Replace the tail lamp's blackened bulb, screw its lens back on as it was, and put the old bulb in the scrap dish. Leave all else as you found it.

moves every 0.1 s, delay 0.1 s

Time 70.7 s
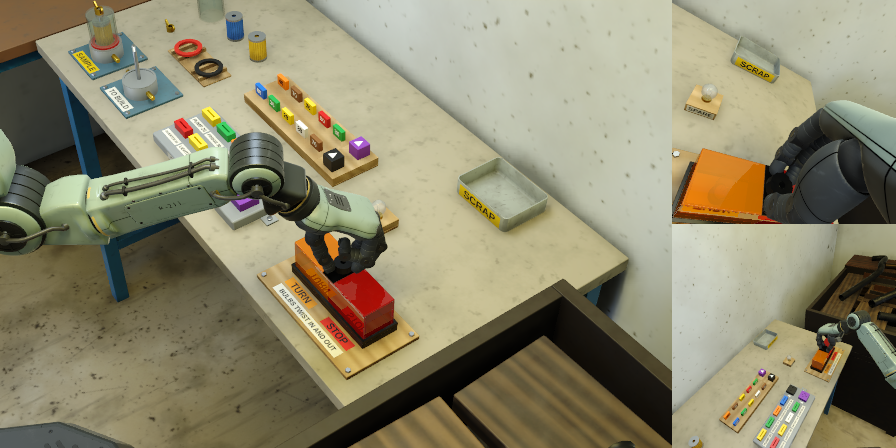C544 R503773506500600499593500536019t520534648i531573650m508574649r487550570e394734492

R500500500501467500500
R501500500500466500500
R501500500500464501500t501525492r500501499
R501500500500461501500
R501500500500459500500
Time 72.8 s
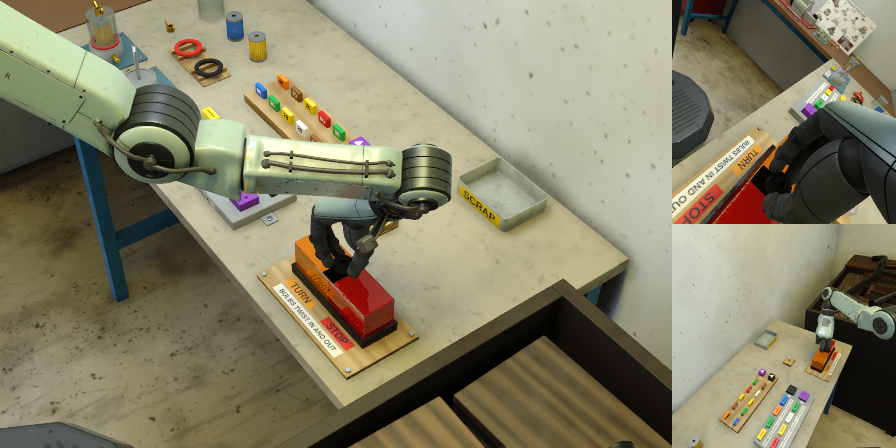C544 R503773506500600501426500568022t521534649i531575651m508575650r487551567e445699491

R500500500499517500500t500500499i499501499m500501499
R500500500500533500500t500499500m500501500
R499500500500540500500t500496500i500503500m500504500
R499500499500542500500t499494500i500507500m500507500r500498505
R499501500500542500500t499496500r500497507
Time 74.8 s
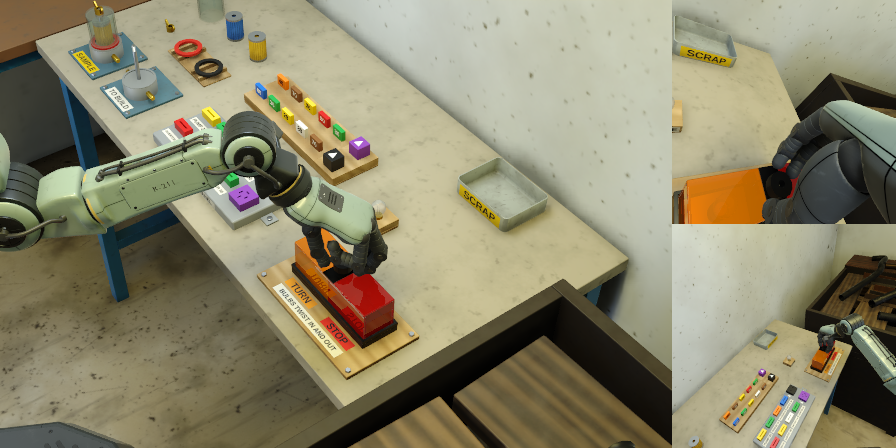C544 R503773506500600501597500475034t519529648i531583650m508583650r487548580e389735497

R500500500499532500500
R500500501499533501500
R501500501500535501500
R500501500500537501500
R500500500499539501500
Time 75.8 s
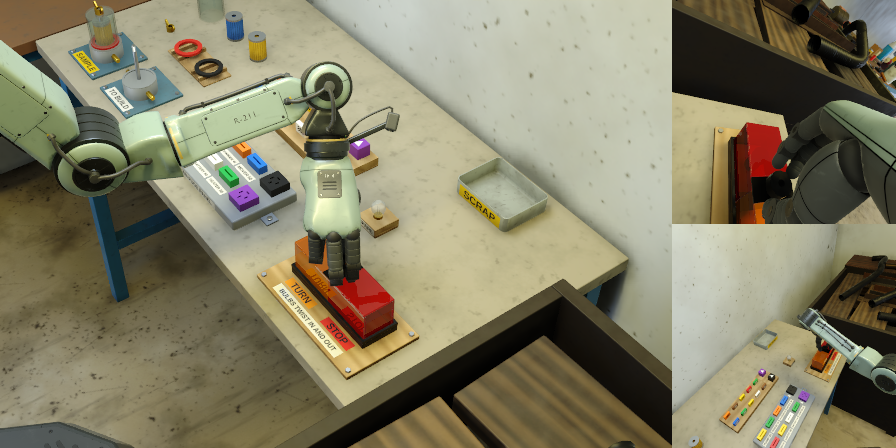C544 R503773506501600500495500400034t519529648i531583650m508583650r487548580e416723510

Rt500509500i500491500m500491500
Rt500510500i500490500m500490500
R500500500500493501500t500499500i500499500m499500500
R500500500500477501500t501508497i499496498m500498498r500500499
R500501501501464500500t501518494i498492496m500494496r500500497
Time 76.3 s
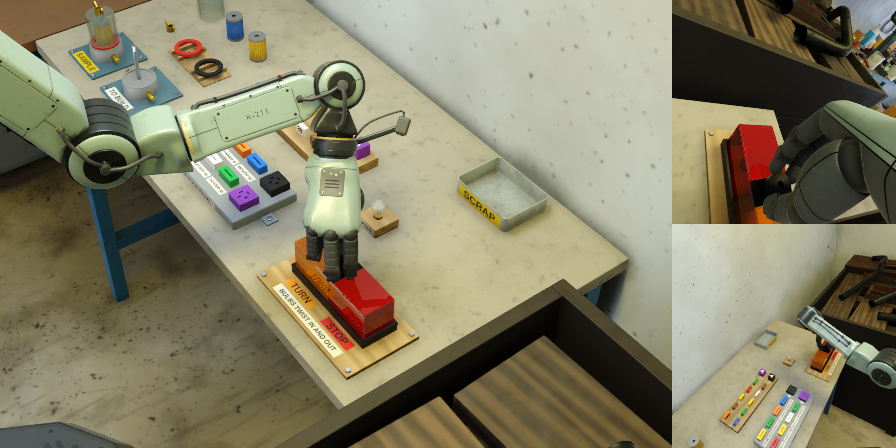C544 R503773506500600500502500400023t520534649i531576650m508576650r487548580e417722510

R499500500500459499500t502526491i498487495m500489495r500500496
R499499500500458499500t502523493r500500496
R500499500500460500500t502523492m499489496r500500497
R500499500500462500500i497487496r500500497
R500499500500463499500r500500497
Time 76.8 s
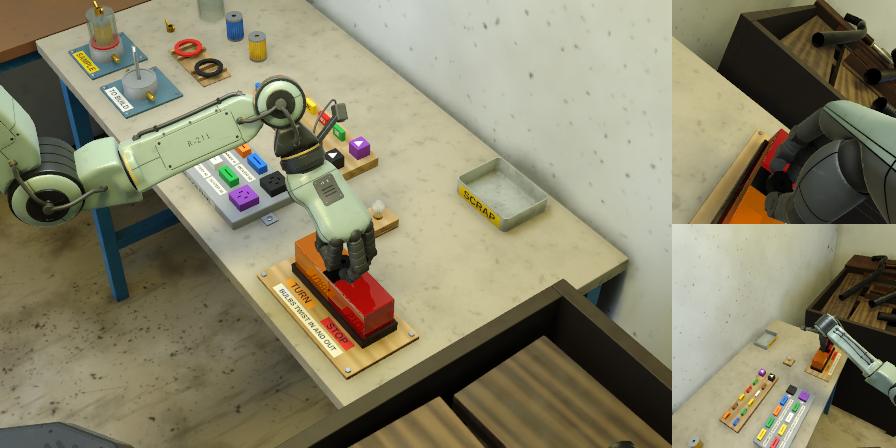C544 R503773506499600500566501425020t520536648i532575650m508575649r487548574e400731504

R500499499501465499500r500501497
R500499499501467499500r500501497
R500500500501468499500
R500500500501469500500r500501497
R500499500501470500500
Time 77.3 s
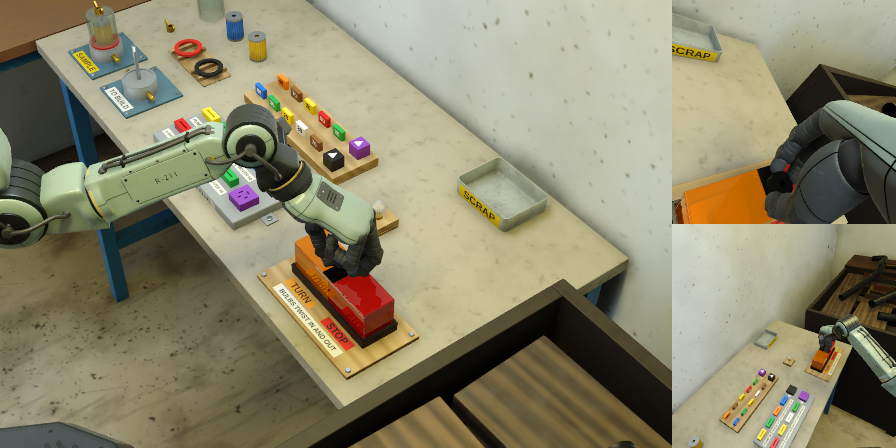C544 R503773506500600500598500481020t520536648i531575650m507575649r487549570e390735497

R500499500500470500500
R500500500500470500500r500502499
R500500500501470500500
R500500500501469500500
R501500500500468500500
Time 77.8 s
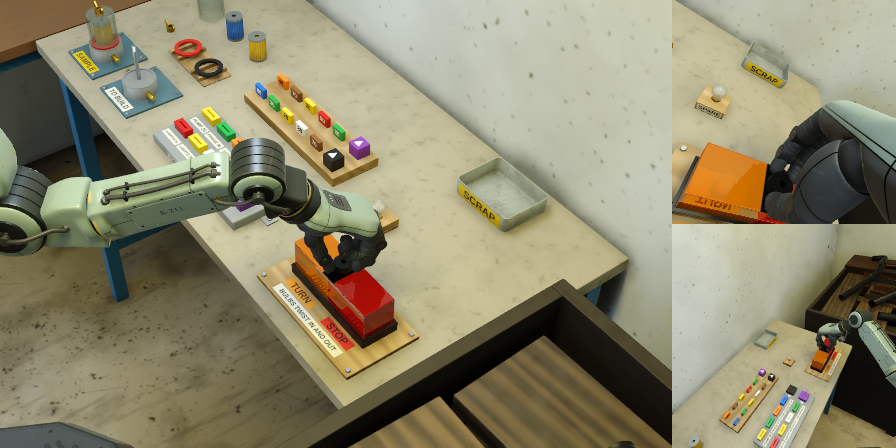C544 R503773506500600500592500538020t520536648i531575650m507575649r487552567e392734493

R501500500500467500500
R500500500500465500500
R500500500500463501500
R501500500500461501500
R500500501500459501500
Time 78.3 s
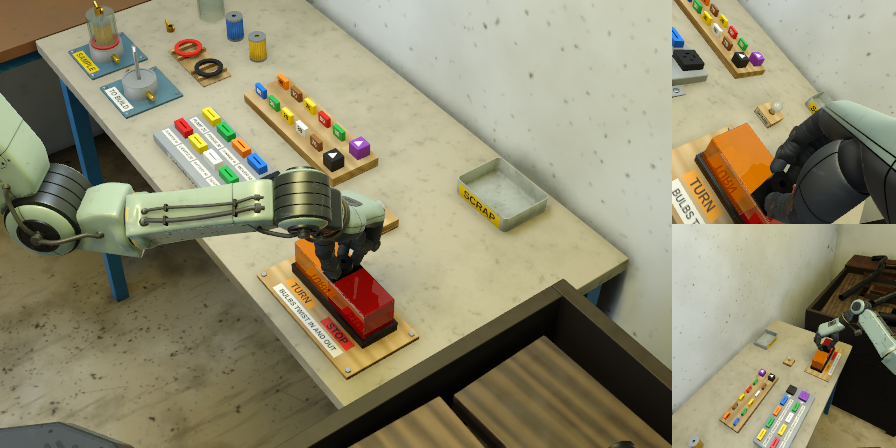C544 R503773506500600500548500588020t520536648i531575650m507575649r487552567e406729488

R500500501500458500500t501524492
R500500501500457501500
R500500501499457501500
R500500501499458501500
R500500501499458501500
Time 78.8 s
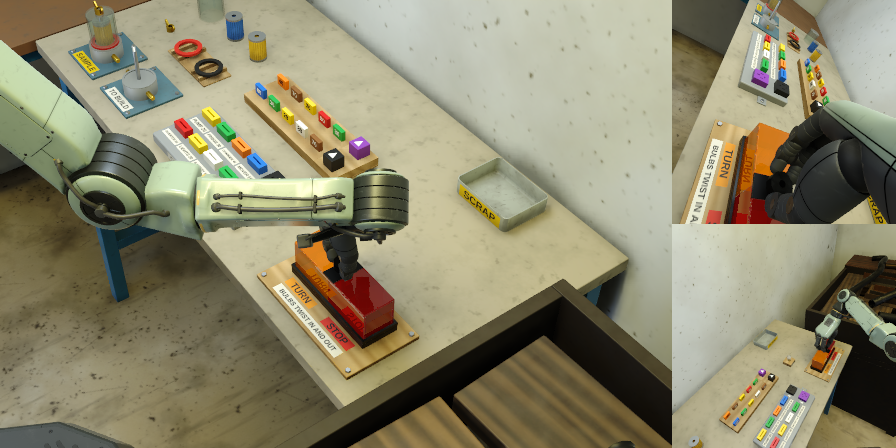C544 R503773506501600501469500595020t519536648i531575650m507575649r487552567e429715486

R500500501499459500500
R500499501499470500500
R500499501499487501500
hold
hold
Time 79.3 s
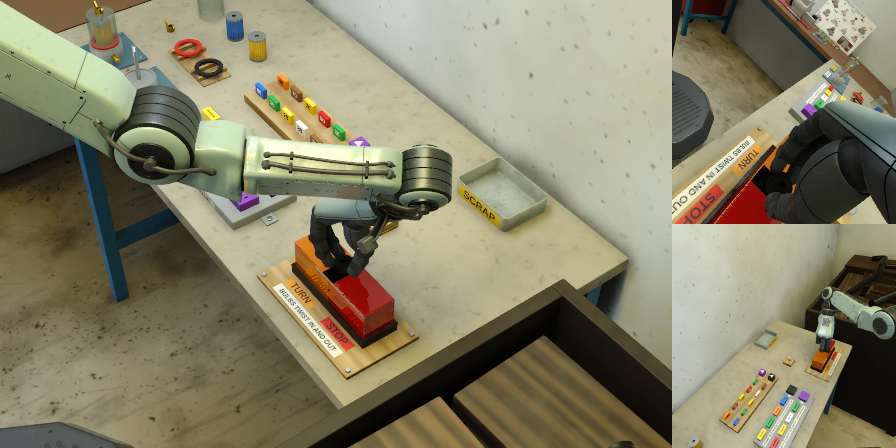C544 R503773506500600501426499568020t519536648i531575650m507575649r487552567e445699491

Rt501522493i498488496
Rt500511497i499494498m500495498
Rt501500500i500501500m500500501
Rt500499500m500501500
R500500501500503500500i500501500
R500500501500517500500m500501500
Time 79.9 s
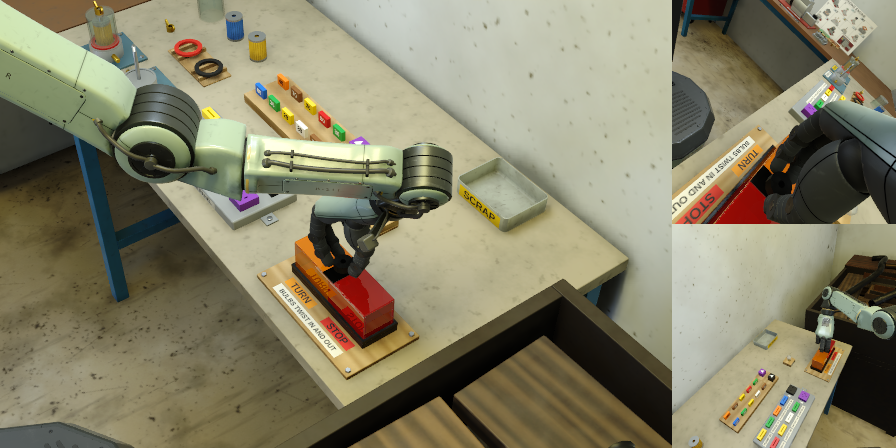C544 R503772506500600500426500568023t520533648i531576650m507576650r487552567e445699491

R500500500499533500500t500500499i500502500m500502500
R498501499500540500500t500496500i500504500m500505500
R498500499500541500500t500496500i500505500
R499500500500542500500i500503500
R500501501500543499500t500499500i500502500m500502500r500498505
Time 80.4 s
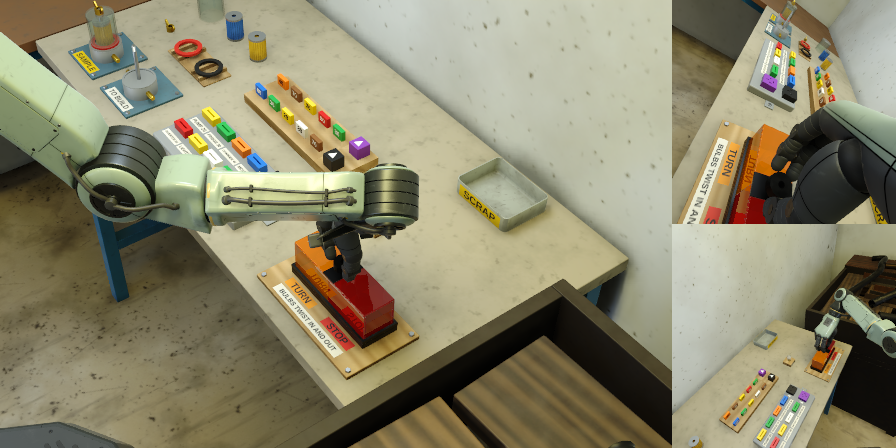C544 R503772506499600499476500597031t519530648i531581650m507580649r487552567e430714487

R500502500500543499500t500501500r500498506
R499501500501542499500m501501500r500499506
R499500500500541499500r500499506
R499500500500539500500r500499506
R500501500500536500500
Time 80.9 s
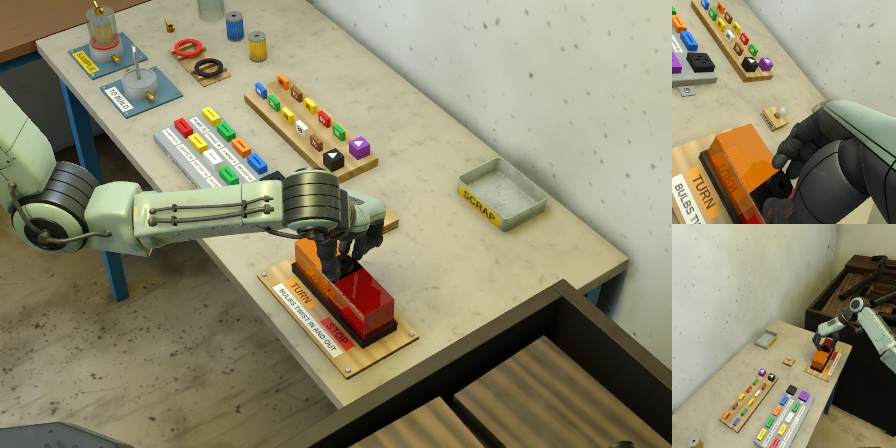C544 R503772506499600500560500580033t519530648i531583650m508582649r487549576e403730489

R500501500500534499500r500499502
R500501500499533499500
R500501499499532500500r500500501
R500500500499531500500
R500501500499531500500
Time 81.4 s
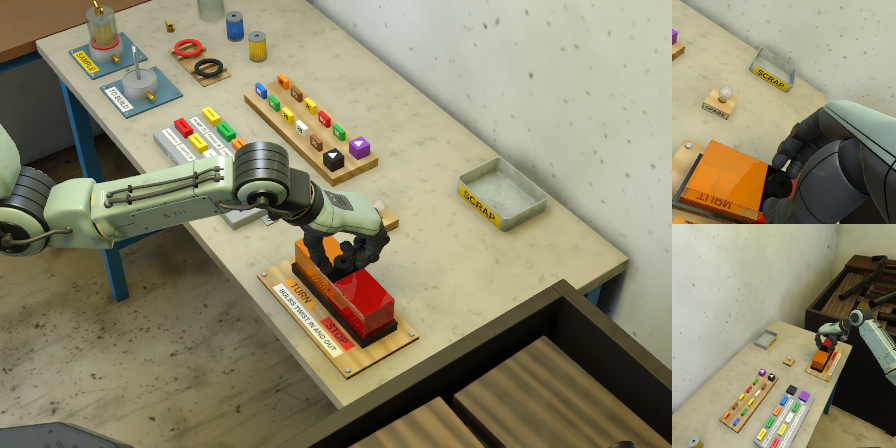C544 R503772506499600501596501527033t519530648i531583650m508582649r487548580e391734494

R501501500499530499500
R500501500499529499500
R500500501499530500500
R500500501500532501500
R500500500500532500500
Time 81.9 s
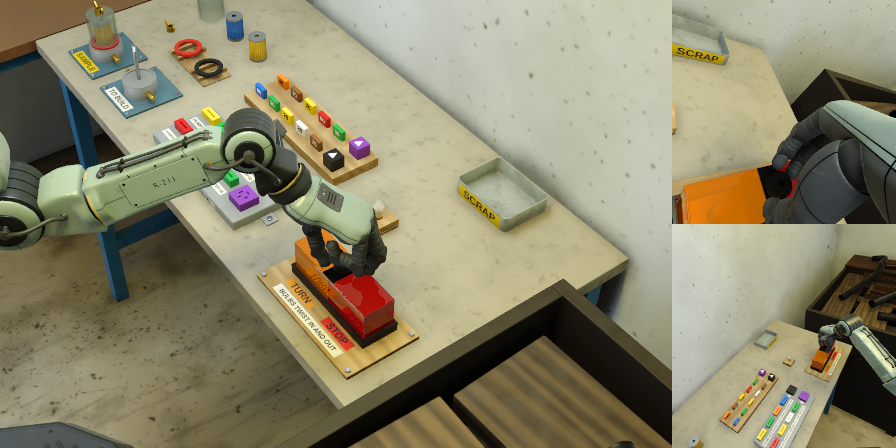C544 R503772506500600500597500475033t519530648i531583650m508582649r487549580e389735497

R500501500499533500500
R500500500499535501500
R500500500500537501500
R501500501500539501500
R501500501499541501500
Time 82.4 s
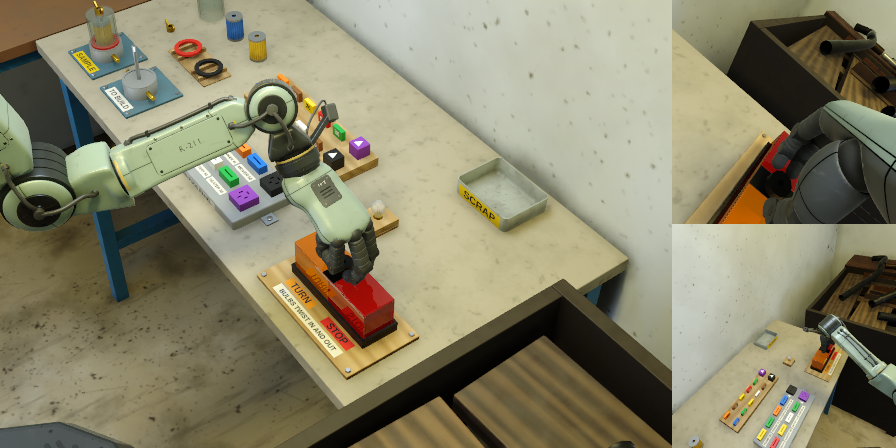C544 R503772506501600501561500421033t519530648i531583650m508582649r487549580e399731503

R500500500499541501500
R500500500500541501500
R500499500500534501500t500501500i500497500m500498500
R500499500500518502500t500505500i500494500m500494500
Rt500508500i500491500m500491500
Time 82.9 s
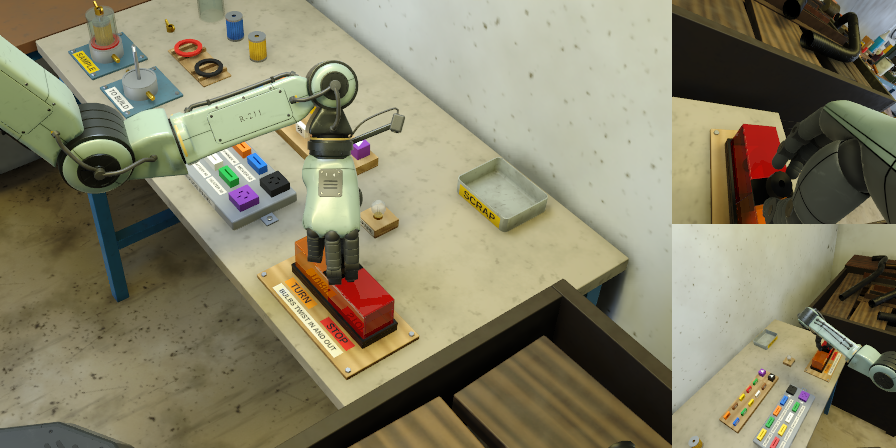C544 R503772506501600500487500401031t519531648i531581650m508581649r487549580e421719511

Rt500510500i500490500m500490500
R499499500500493500500t501504499i499498499m500499499r500500499
R500500501500477500500t501514495i498495497m499495496r500500496
R500501501500464500500t502523492i498491496m499491495
R499500500500460500500i498489497r500500496
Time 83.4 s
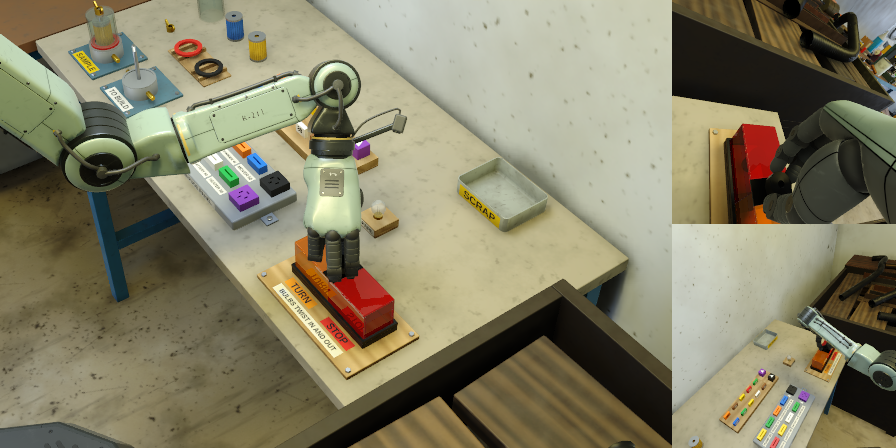C544 R503772506500600500502500400022t520535648i531576650m508576649r487549578e417722510

R499499499500459500500t501522493i498487496m500489496r500500497
R500499499500459499500r500500497
R500499500501461499500t500522493r500500497
R500499500501463499500r500501497
R500500500500465499500
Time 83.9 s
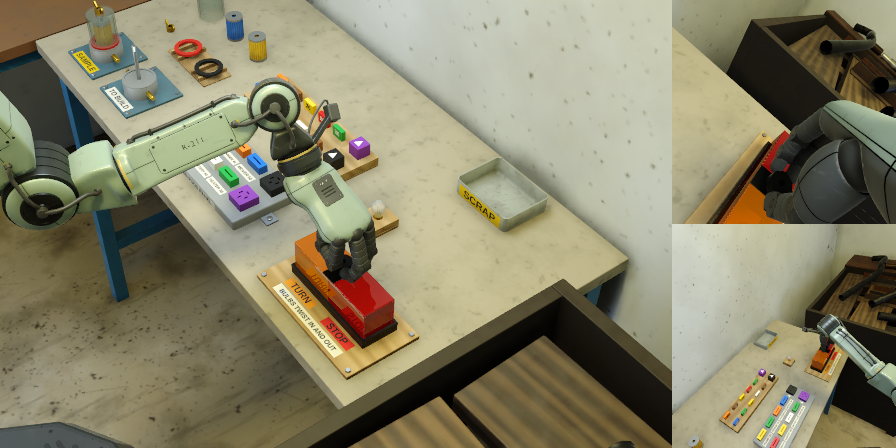C544 R503772506499600500571500430020t521536648i531576650m508576649r487549573e397732502

R500500500500467499500t500523493r500501497
R500499500501469500500
R500499500501469500500
R500500500500470500500i499488497r500501498
R500500500500470500500
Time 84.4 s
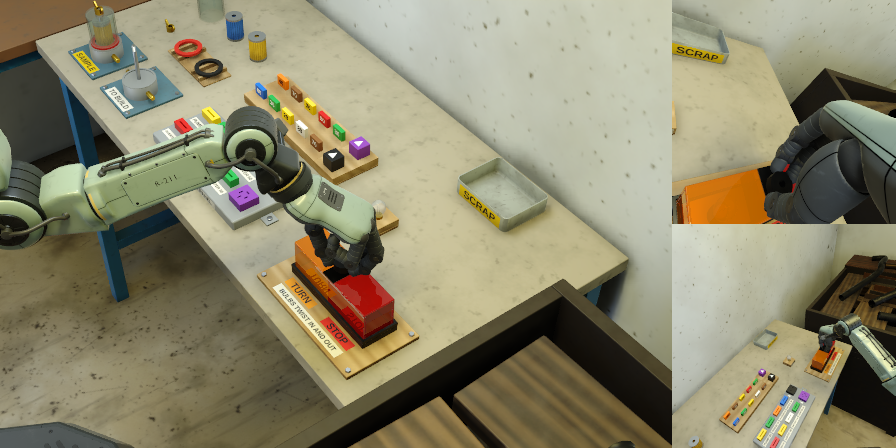C544 R503772506500600500600500492020t520536648i531575650m508576649r487550569e389735495

R500500500501469500500
R500500500501469500500
R500500500500469500500
R500500500500468500500
R500500500500467500500
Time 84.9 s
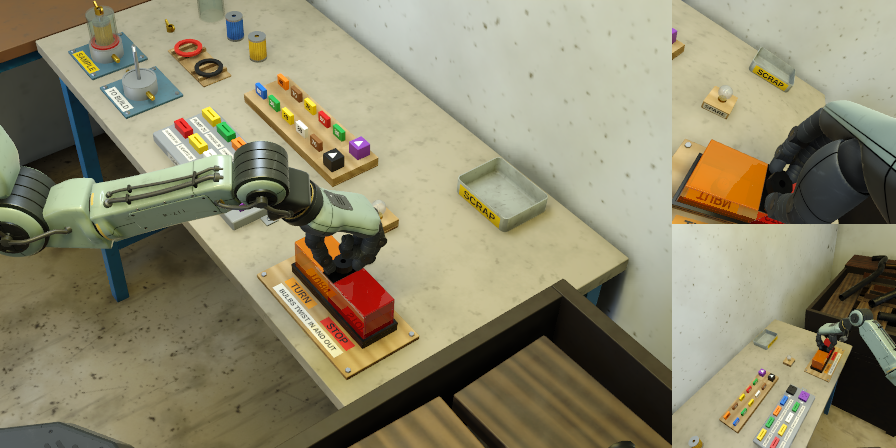C544 R503772506500600500590500544020t519536648i532574650m508576649r487551567e394733492

R501500500500466500500
R501500500500463501500
R500500501500461501500
R500500501500460500500
R500500501500457500500
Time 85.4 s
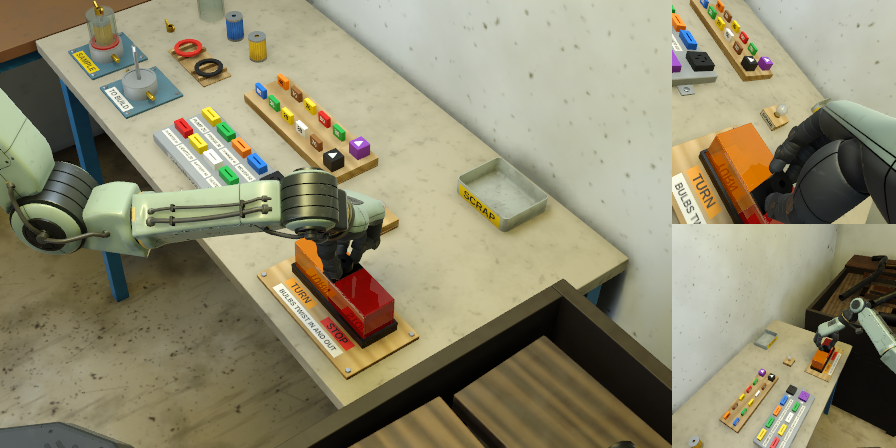C544 R503772506501600500534500594020t519535648i532574650m508576649r487551567e415725487

R500500501500456501500
R501500501499457501500
R501500501499458501500
R500500501499459501500
R500500501499460501500
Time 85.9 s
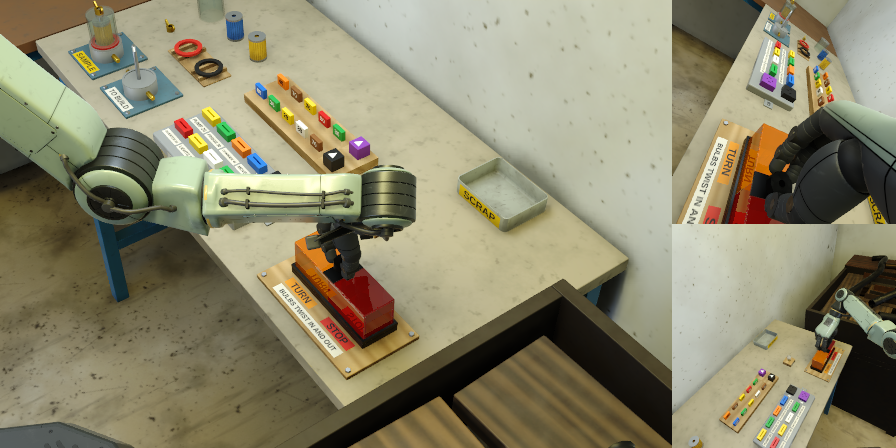C544 R503772506501600501454500589020t519535648i532574650m508576649r487551567e438707488

R500500501499470501500
R499500501499486500500
R499500501499497500500
hold
Rt501522493i497490496r500501500
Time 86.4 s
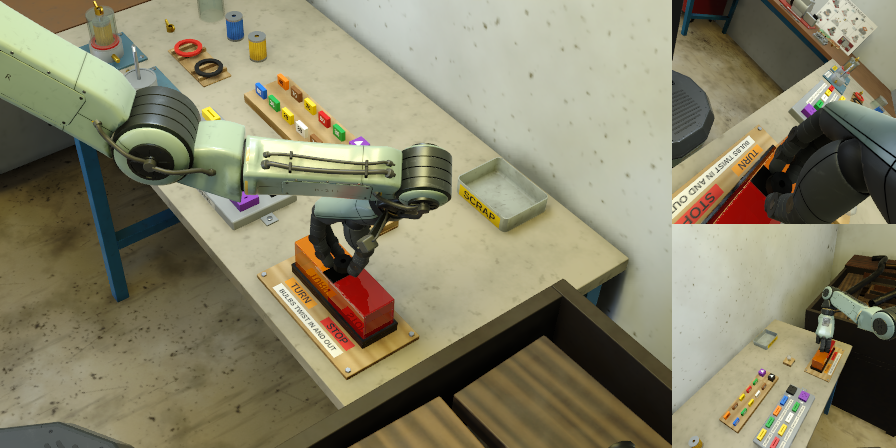C544 R503772506500600501426499568020t519535648i532574650m508576649r487551567e445699491

Rt501511497i499495498m500495498
Rt501500500i501500500m500500501r500499500
Rt500499500m500501500r500499500
Ri500501500
R500500501500511500500t500500499i499501500m500501500
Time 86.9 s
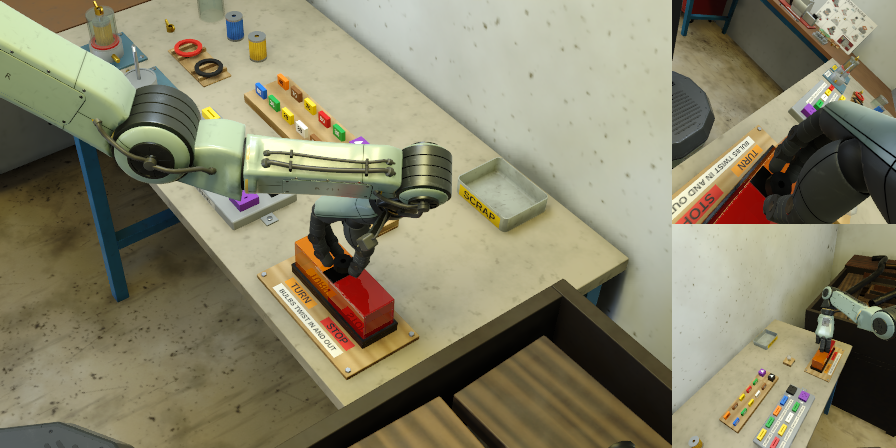C544 R503772506500600500426500568024t520533649i533575650m508577650r487551567e445699491

R500500500500527500500i499502500m500502500
R499500500500538500500t500496500i500506500m500505500r500500501
R499500499500541500500i499507500r500498506
R499501500500542500500i499505500m500503500r500499508
R500501500500543500500t500500501i499501500r500499507
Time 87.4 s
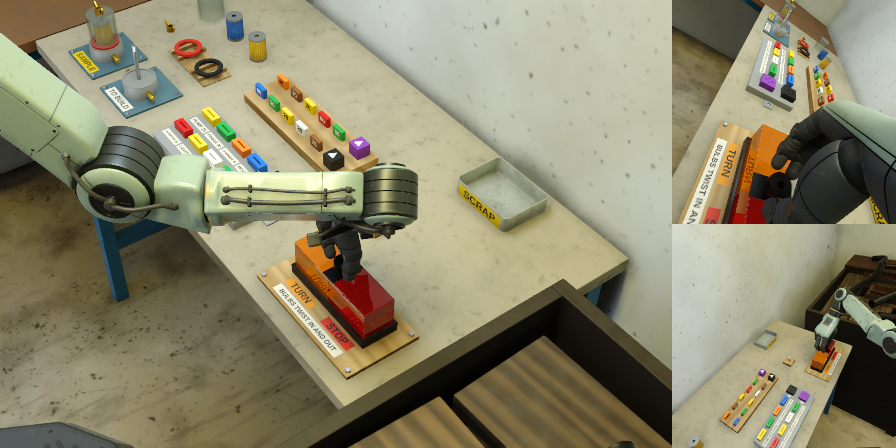C544 R503772506500600500477500597033t520529648i531582650m508581650r487549571e432712487

R499500500500544499500t500501500m500501500r500499506
R499500500500543499500t500501500r500499504
R499500500501541499500r500500503
R500500500500539499500
R500501500500538500500
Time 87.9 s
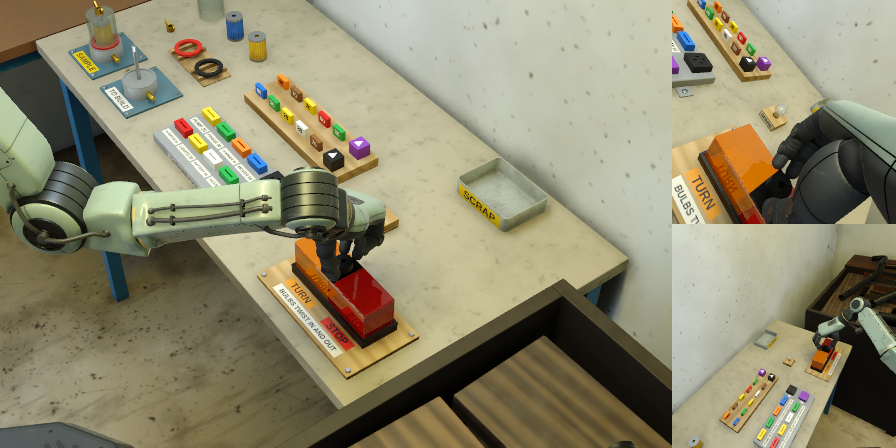C544 R503772506500600500555500584033t520530649i531582650m508583650r487549579e409728488

R500501500500537500500
R500501500499534499500
R500500500499532499500
R500500501500532499500
R500501501499531500500
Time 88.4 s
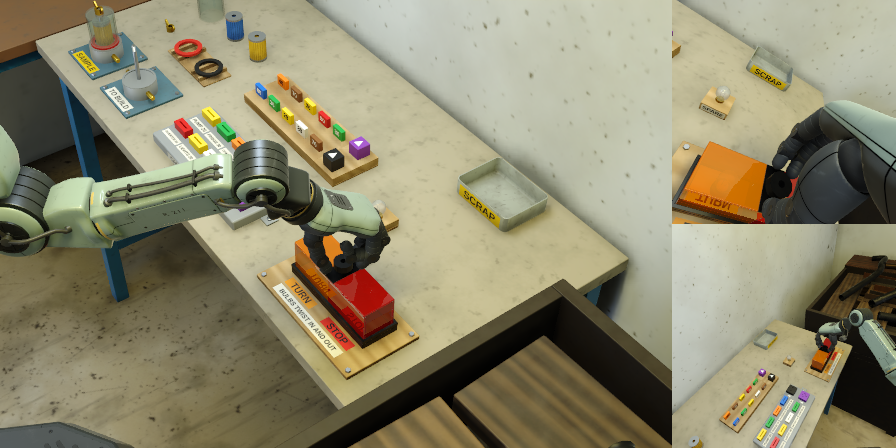C544 R503772506500600501597500525033t520530649i531582650m508583650r487549579e391734493

R500501500499530500500
R500500500499530500500
R500500500499530500500
R500500500499531500500
R500500501500531500500
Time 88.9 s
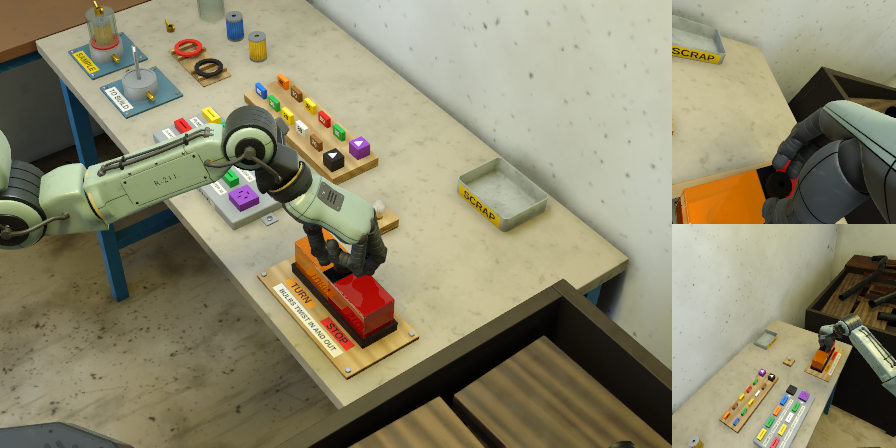C544 R503772506500600500596500472033t520530649i531582650m508583650r487549579e389735497

R501500501500532500500
R501500500499535501500
R500500500499536501500
R500500501500538500500
R500500501500541501500
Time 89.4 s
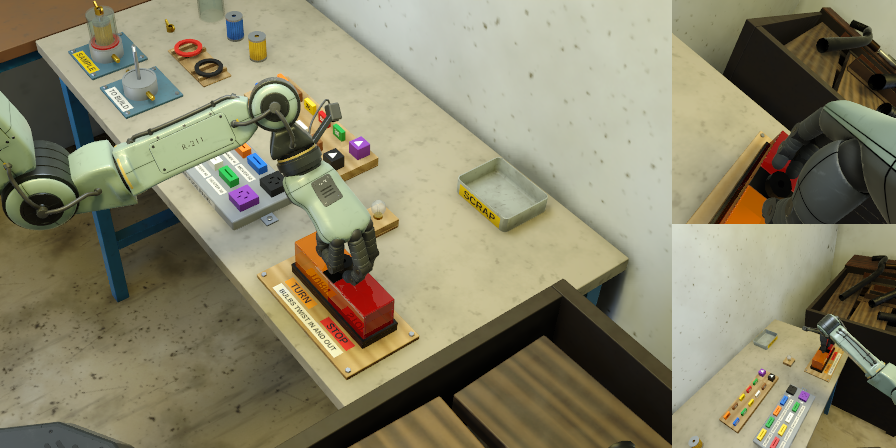C544 R503772506501600501558500419033t520530649i531582650m508583650r487549579e399732503

R500500500499541501500
R501500500499541501500
R500500500500538501500t500501500i500498500m500499500
R500499500500523501500t500505500i500495500m500495500
R500499500t500508500i500492500m500492500
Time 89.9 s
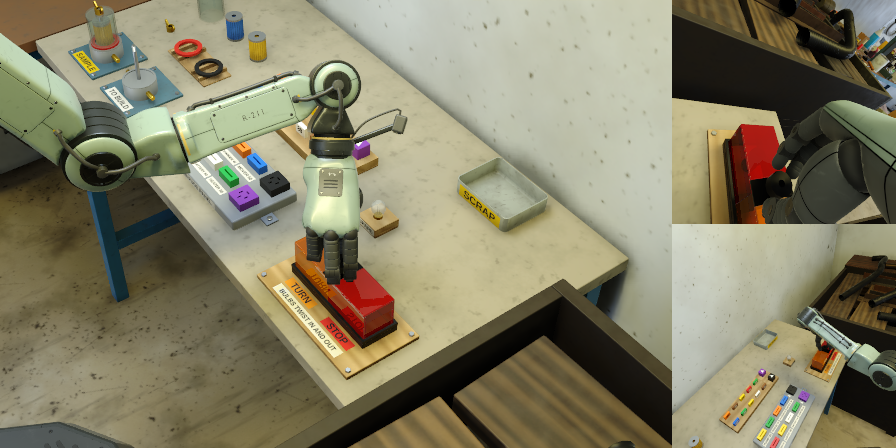C544 R503772506501600500489500401032t520530649i531581650m508582650r487549579e419721511

R499499500501501501500t500510500i500490500m500490500
R499499500501497501500t500499500i500494500m500495500
R500500500500482501500t500508497i499496498m500497498r500500499
R500500501500467500500t501519494i498493497m499494496r500500496
R499500501500460499500t502527491i498490496m499491495
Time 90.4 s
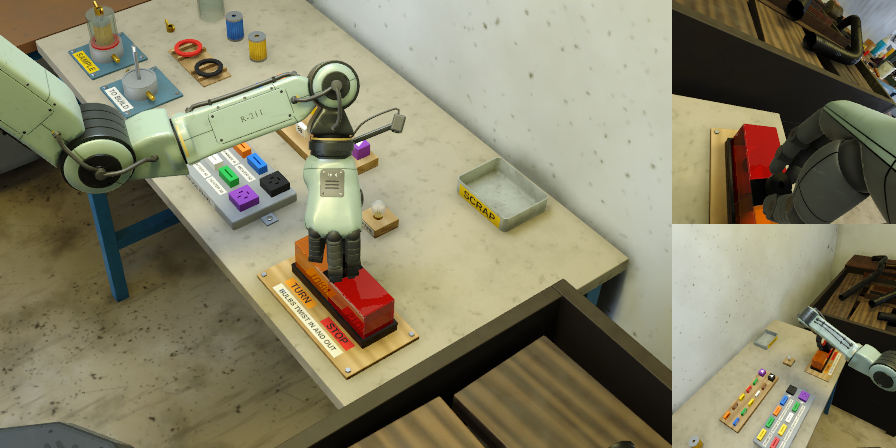C544 R503772506499600500512500401021t520535648i531575650m508575649r487549578e414724509

R499499500500459499500i498489496m500490496r500500496
R500499500500459500500i498487496m500489496r500500497
R500499500500460500500r500500497
R500499500500462499500t500523493r500501497
R500499500501465499500
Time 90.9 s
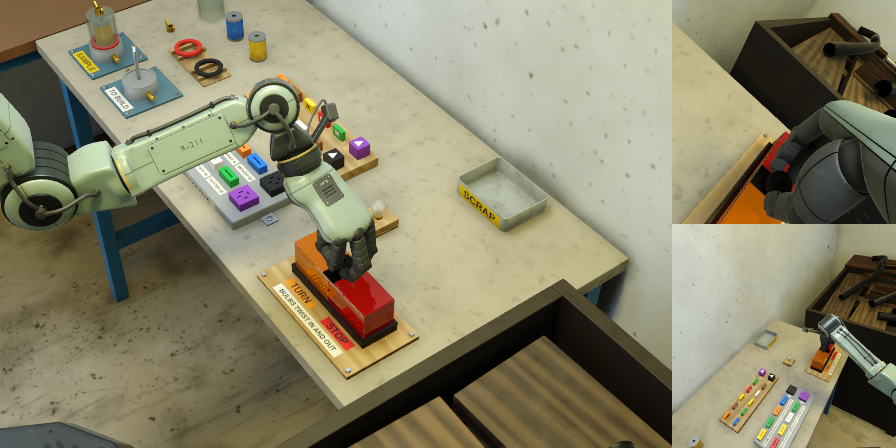C544 R503772506499600499578500438020t521536648i531575650m508575649r487549572e395733501

R500499500501467499500t500524492r500501497
R500500500500468499500
R500499500500468500500r500501497
R500499500501469500500
R500500500501469500500
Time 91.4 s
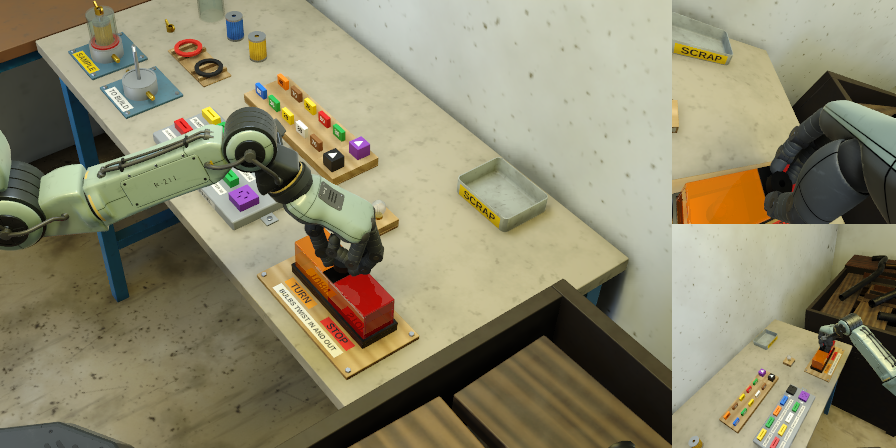C544 R503772506500600500599500489020t520536648i531575650m508575650r487551568e389735496

R500500500500469500500
R500500500500469500500
R500500500500469500500
R500500501500468500500
R500500501501466500500
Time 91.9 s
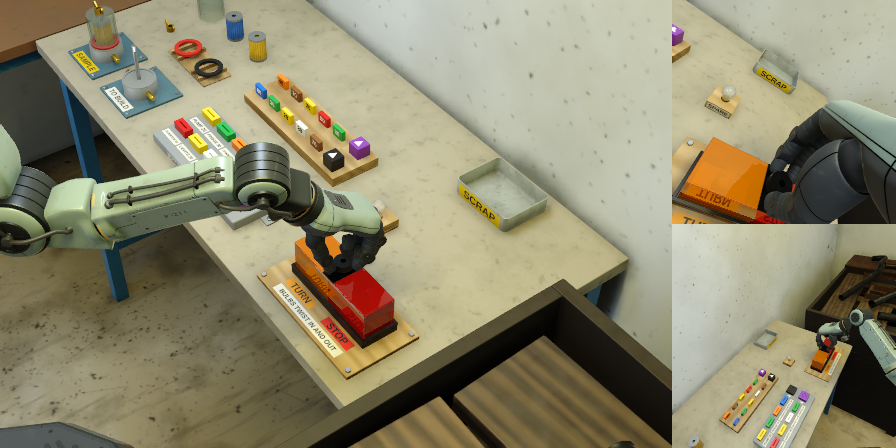C544 R503772506500600499585500553020t520536648i531575650m508575650r487551568e396733491

R501500500501465501500
R501500501500463501500
R500500501500461500500
R500500501500459501500
R500500501500457501500
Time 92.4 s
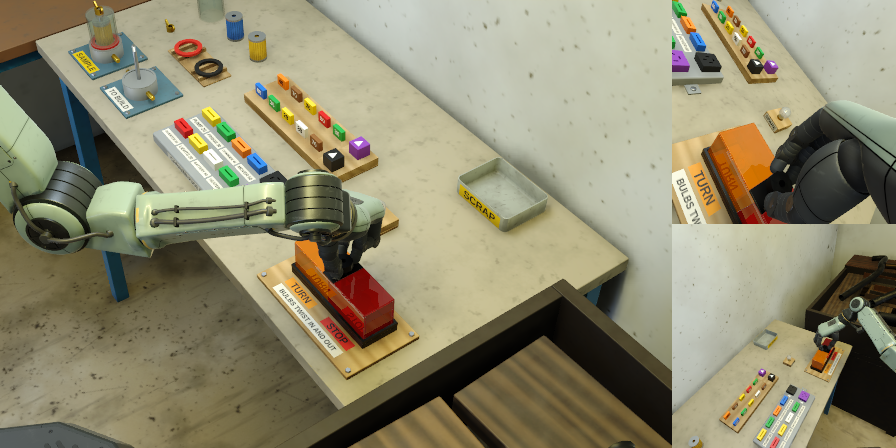C544 R503772506501600500527500596020t520536648i531575650m508575650r487551568e415725487

R500500501500457501500
R500500501499457501500
R500500501499458501500
R500500501499459501500
R500500501499459501500
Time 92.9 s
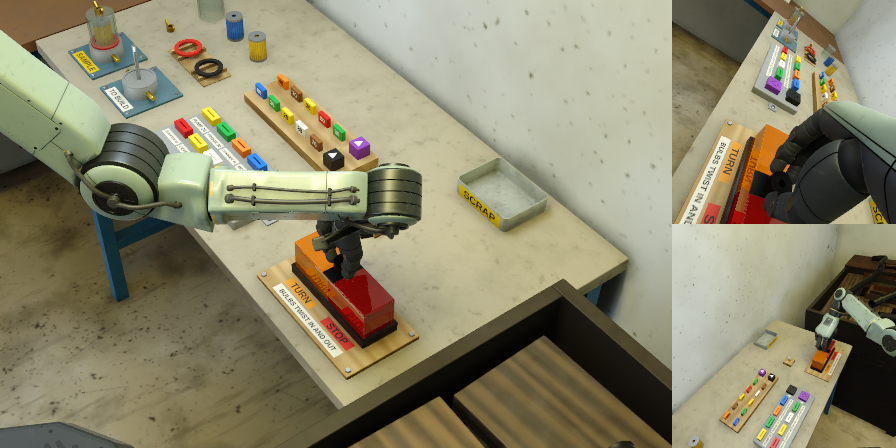C544 R503772506501600501456500590019t520536648i531575650m508575650r487551568e434711487

R499500501499468501500
R499500501499485500500
Rt499524492r499501500
hold
R499500501
